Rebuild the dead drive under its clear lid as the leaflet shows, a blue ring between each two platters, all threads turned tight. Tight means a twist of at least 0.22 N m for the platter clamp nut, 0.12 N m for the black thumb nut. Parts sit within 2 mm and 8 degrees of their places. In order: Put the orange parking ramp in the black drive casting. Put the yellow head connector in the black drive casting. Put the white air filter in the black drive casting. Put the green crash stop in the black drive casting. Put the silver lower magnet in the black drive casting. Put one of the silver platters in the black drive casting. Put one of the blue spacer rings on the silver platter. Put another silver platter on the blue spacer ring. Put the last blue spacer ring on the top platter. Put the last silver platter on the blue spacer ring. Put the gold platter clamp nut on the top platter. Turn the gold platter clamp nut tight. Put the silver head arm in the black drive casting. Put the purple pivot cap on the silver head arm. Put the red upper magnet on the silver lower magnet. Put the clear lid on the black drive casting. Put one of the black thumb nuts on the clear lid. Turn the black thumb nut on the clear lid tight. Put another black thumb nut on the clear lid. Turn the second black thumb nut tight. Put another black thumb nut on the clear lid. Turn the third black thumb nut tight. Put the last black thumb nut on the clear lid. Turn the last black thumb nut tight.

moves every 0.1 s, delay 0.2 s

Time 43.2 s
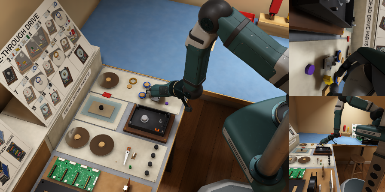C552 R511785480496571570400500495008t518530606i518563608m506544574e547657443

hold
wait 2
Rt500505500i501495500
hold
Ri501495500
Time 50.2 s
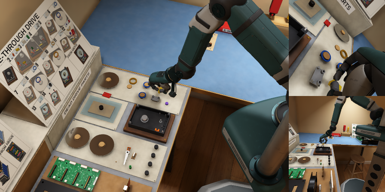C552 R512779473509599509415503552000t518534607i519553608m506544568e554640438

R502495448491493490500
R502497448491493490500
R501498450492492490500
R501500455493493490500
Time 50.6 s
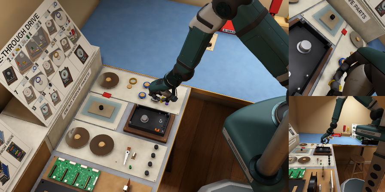C552 R513775454521598498412520543000t518534607i519553608m506544566e552634429

R500504463494494492500
R500507475496496495500
R500508487498498497500
R499505495
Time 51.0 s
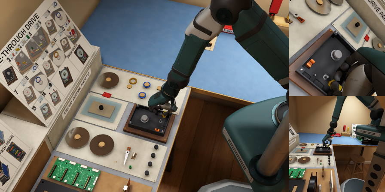C552 R515776437533594493412534533000t518534607i519553608m506544566e548633422

hold
R500501499
hold
hold
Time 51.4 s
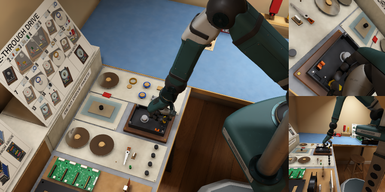C552 R514778435535593492412536531000t518534607i519553608m506544566e547634422

R501501499501502504500
R503502499502504507500
R503504499502504506500
R502507500501502503500
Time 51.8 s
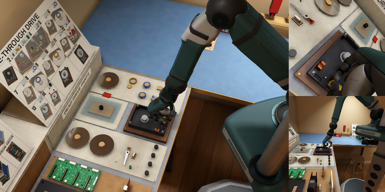C552 R515778435532595492411532533000t518534607i519553608m506544566e547634422

R500508500
R500506500
R500504500
R500503500
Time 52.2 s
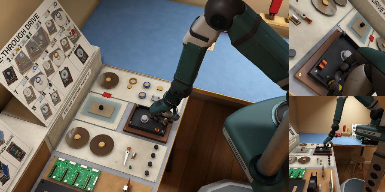C552 R515781435528596493411528536000t518534607i519553608m506544566e546636422

hold
hold
Rt501503499
hold
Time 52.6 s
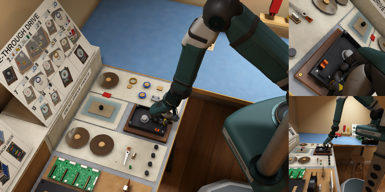C552 R515782435528596493411528536000t518534607i519553608m506544566e545637423

Rt501502499i500497498
Rt500501500i500499500
Rt500499500i500501500
Rt500496501i500503500
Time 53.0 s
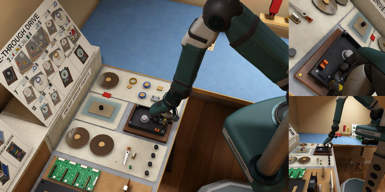C552 R515782435528596493411528536000t518534607i519553608m506544566e545637423

Rt500495501i500505500
Rt500496500
Rt500497500
Rt500498500
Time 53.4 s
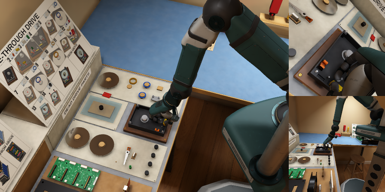C552 R515782435527596493411528536004t518531607i519556608m506544566e545637423

Rt500498500
hold
R500499500
R501494500500501501500
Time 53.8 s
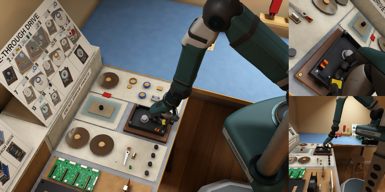C552 R515782435528596493411528536007t518529606i519558608m506544566e545637423

R503489500501502504500t500502500i500503500m500500502
R507491500503504509500t500504500i499503500m500500505
R512496500505506514500t500504500m500500506
R513500500505507516500t500503500m500500505
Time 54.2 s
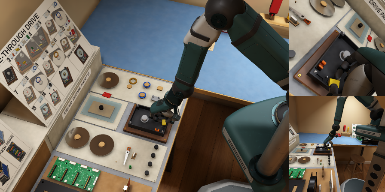C552 R516779435521597494411522539006t518530607i519560608m506543568e547634422

R512500500505506515500m500500502
R508500499503504510500m500500502
hold
hold
